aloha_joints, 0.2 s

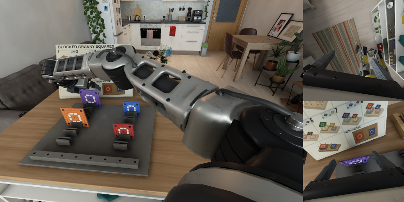R joints 95 17 -119 37 -111 70 -91, 692 -361 122, 37 -60 -71, -86 -52 -1, 110. L joints 115 83 -85 127 -68 112 -132, 290 330 241, 0 0 -100, 0 -100 0, 110. Torso joints 406. Base. Head -53 34. Camera 93 -71 448, 49 -66 -56, -80 -60 0
[2.011, 1.448, -1.480, 2.216, -1.192, 1.950, -2.297, 1.00, 1.652, 0.305, -2.078, 0.651, -1.941, 1.225, -1.595, 1.00, 0.406, 0.000, 0.000, 0.000, -0.932, 0.596]

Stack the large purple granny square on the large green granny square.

[2.011, 1.448, -1.479, 2.216, -1.191, 1.950, -2.296, 1.00, 1.612, 0.282, -2.081, 0.604, -1.944, 1.206, -1.593, 1.00, 0.406, 0.000, 0.000, 0.000, -0.930, 0.595]
